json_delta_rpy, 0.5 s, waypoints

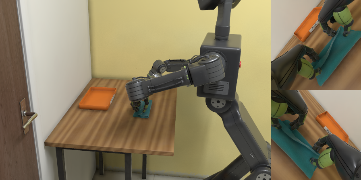R 445 -190 29, -1 0 -100, 91 42 -1, 26, tips 15 26 125, 23 67 126, 6 67 125, -10 41 63, -22 39 59. L 416 -57 29, -1 0 -100, -98 19 1, 26, tips 15 -27 124, 24 -67 125, 6 -68 125, -10 -41 63, -22 -39 59. Base. Camera -38 1510 821, 27 -88 -38, -95 -30 0

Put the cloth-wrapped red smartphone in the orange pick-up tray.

{"right": {"position": {"x": 17.8, "y": 3.4, "z": -2.0}, "rotation": {"roll": 0.6, "pitch": -0.6, "yaw": 0.0}, "grip": 0.28, "thumb": {"thumb_x": 0.0, "thumb_y": -0.4, "thumb_z": 0.0}, "index": {"index_x": 0.0, "index_y": 0.1, "index_z": 0.0}, "middle": {"middle_x": 0.5, "middle_y": 0.0, "middle_z": 0.2}, "ring": {"ring_x": 0.0, "ring_y": -1.2, "ring_z": 2.9}, "little": {"little_x": 0.5, "little_y": 0.7, "little_z": -0.4}}, "left": {"position": {"x": 19.7, "y": 4.0, "z": -2.0}, "rotation": {"roll": 0.0, "pitch": -0.5, "yaw": 0.7}, "thumb": {"thumb_x": 0.0, "thumb_y": 0.4, "thumb_z": 0.0}, "index": {"index_x": 0.0, "index_y": -0.1, "index_z": 0.0}, "middle": {"middle_x": 0.4, "middle_y": -0.2, "middle_z": -0.6}, "ring": {"ring_x": 0.0, "ring_y": 1.2, "ring_z": 3.1}, "little": {"little_x": 0.5, "little_y": -0.2, "little_z": -0.4}}, "base": {"forward": -0.2, "left": 0.3, "turn_left": 0.0}}
